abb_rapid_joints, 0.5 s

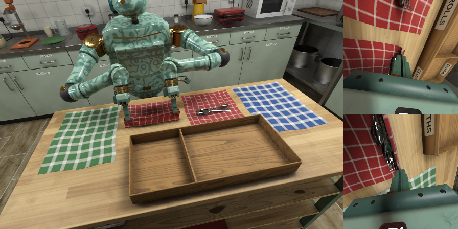R joints 70 31 -62 122 93 -133 33, 508 -117 55, 44 0 -90, 90 -3 44, 2. L joints 90 35 -84 121 90 -111 27, 515 115 55, 44 0 -90, 90 -4 44, 2. Torso joints 227. Base. Camera 1206 -14 606, -76 12 -63, 21 98 -6
T_ROB_R: MoveAbsJ [70.5,31.1,-62.2,122.4,92.6,-133.2,32.7], vmax, fine, tool0;
T_ROB_R: g_MoveTo 2.2;
T_ROB_L: MoveAbsJ [89.8,35.4,-83.5,120.7,90.1,-111.1,26.9], vmax, fine, tool0;
T_ROB_L: g_MoveTo 2.1;
Set_torso [226.7];
Set_base [0.0,0.0,0.0];

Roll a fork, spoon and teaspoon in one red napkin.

T_ROB_R: MoveAbsJ [66.2,32.5,-64.7,129.5,80.9,-133.0,35.3], vmax, fine, tool0;
T_ROB_R: g_MoveTo 4.8;
T_ROB_L: MoveAbsJ [87.3,36.8,-86.3,128.2,79.7,-113.1,33.9], vmax, fine, tool0;
T_ROB_L: g_MoveTo 4.2;
Set_base [0.0,0.1,0.0];
